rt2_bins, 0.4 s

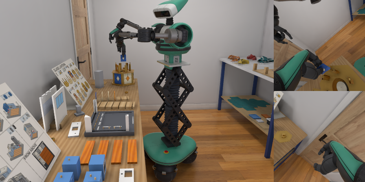R 399 -451 340, 0 0 -100, 99 -15 0, 19, tips 15 24 124, 15 71 125, 6 43 74, -10 40 66, -22 39 59. L 370 -177 238, -2 -4 -100, 36 93 -4, 0, tips 15 -39 124, 23 -53 125, 5 -52 125, -10 -38 58, -22 -41 51. Base. Camera 822 1744 513, -27 -92 -30, -96 29 -2

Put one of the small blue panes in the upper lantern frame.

0 128 128 128 128 128 128 206 128 128 128 128 128 128 128 128 128 128 128 128 128 128 128 129 132 124 123 126 128 255 128 128 128 128 128 128 128 128 128 128 128 128 128 128 128 128 128 128
